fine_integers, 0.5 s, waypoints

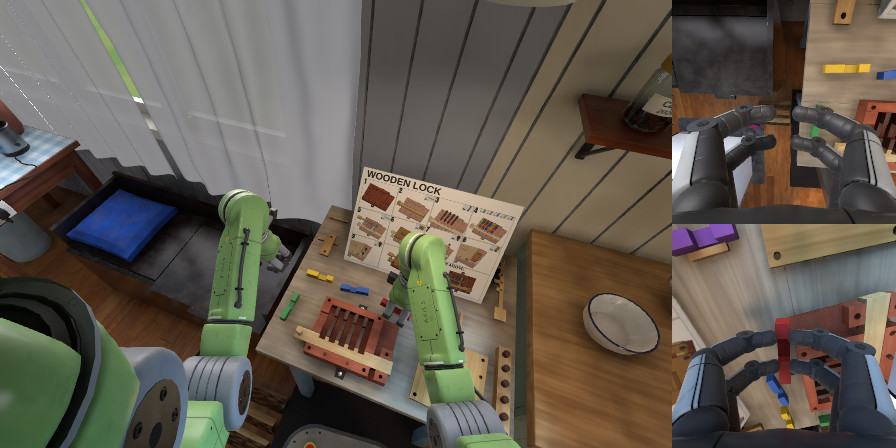R 466 -64 888, -6 1 -100, -94 34 6, 10, tips 18 -13 130, 18 12 130, -18 13 130, -18 -13 130. L 487 298 959, 16 4 -99, -11 -99 -6, 15, tips 18 15 131, 18 -16 130, -18 -16 131, -18 16 131. Base. Camera 107 19 1660, 61 15 -78, 24 -97 0
46579,-6371,88784,17845,-25352,-696,963,1842,-1346,12967,1842,1217,12997,-1842,1267,13017,-1842,-1297,13031,48691,29810,95934,-30724,1818,-2476,1502,1840,1535,13071,1842,-1567,13043,-1842,-1568,13077,-1842,1564,13067,0,0,0

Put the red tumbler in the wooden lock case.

43926,183,88784,25419,-16723,-995,0,1842,-850,12658,1842,414,12584,-1842,373,12513,-1842,-293,12521,48696,29812,95928,-30728,1819,-2483,1492,1840,1529,13071,1842,-1576,13036,-1842,-1598,13071,-1842,1594,13060,27,40,4
